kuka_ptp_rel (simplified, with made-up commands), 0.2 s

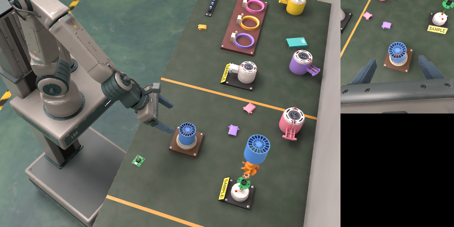R joints -41 0 -41 128 -120 -29 -86, 520 90 161, 54 41 -73, 61 -80 0, 90. Torso joints 479. Base. Camera 925 -451 1140, -34 46 -82, 80 60 0

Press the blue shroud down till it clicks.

END
